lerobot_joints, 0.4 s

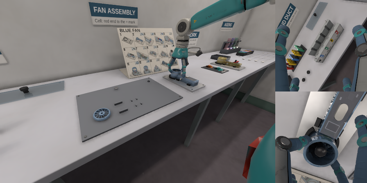R joints 58 82 -77 73 -81 68 121, 452 -583 47, 1 -2 -100, 48 88 -1, 50, tips 0 -32 122, 76 0 122, 0 31 123, -84 0 118. L joints 11 64 62 144 -70 105 -65, 268 373 368, 69 -37 -62, -46 -89 1, 126, tips 0 73 123, 73 0 123, 0 -73 123, -73 0 123. Torso joints 440. Base. Head -38 32. Camera 147 -55 250, 67 -53 -52, -62 -79 0
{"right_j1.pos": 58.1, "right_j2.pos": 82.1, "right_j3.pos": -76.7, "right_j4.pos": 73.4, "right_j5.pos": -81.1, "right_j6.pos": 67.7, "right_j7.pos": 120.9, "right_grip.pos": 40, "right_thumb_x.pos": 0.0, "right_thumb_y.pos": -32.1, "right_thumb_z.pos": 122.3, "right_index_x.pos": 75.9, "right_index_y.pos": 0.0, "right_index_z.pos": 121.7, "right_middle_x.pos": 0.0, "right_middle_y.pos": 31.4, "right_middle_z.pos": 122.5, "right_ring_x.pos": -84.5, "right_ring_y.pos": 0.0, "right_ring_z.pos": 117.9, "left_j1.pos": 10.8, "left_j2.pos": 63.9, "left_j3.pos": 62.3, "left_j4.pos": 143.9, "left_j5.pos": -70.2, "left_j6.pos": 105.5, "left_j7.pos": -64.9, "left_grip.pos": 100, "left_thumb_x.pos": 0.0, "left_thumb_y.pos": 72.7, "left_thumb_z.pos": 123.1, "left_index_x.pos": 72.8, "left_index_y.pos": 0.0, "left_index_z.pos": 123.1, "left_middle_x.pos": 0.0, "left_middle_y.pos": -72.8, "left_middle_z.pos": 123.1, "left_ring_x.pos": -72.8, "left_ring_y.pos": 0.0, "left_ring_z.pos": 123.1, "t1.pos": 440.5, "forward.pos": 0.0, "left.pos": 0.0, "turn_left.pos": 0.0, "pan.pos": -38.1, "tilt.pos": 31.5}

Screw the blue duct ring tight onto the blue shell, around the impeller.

{"right_j1.pos": 58.0, "right_j2.pos": 82.0, "right_j3.pos": -76.6, "right_j4.pos": 73.3, "right_j5.pos": -81.2, "right_j6.pos": 67.8, "right_j7.pos": 118.9, "right_grip.pos": 28, "right_thumb_x.pos": 0.0, "right_thumb_y.pos": -3.8, "right_thumb_z.pos": 109.5, "right_index_x.pos": 76.1, "right_index_y.pos": 0.0, "right_index_z.pos": 121.7, "right_middle_x.pos": 0.0, "right_middle_y.pos": -6.3, "right_middle_z.pos": 101.4, "right_ring_x.pos": -85.2, "right_ring_y.pos": 0.0, "right_ring_z.pos": 117.3, "left_j1.pos": 10.9, "left_j2.pos": 63.9, "left_j3.pos": 62.3, "left_j4.pos": 143.9, "left_j5.pos": -70.2, "left_j6.pos": 105.4, "left_j7.pos": -64.9, "left_grip.pos": 100, "left_thumb_x.pos": 0.0, "left_thumb_y.pos": 72.7, "left_thumb_z.pos": 123.1, "left_index_x.pos": 72.8, "left_index_y.pos": 0.0, "left_index_z.pos": 123.1, "left_middle_x.pos": 0.0, "left_middle_y.pos": -72.8, "left_middle_z.pos": 123.1, "left_ring_x.pos": -72.8, "left_ring_y.pos": 0.0, "left_ring_z.pos": 123.1, "t1.pos": 440.4, "forward.pos": -0.1, "left.pos": 0.0, "turn_left.pos": 0.0, "pan.pos": -38.1, "tilt.pos": 31.5}
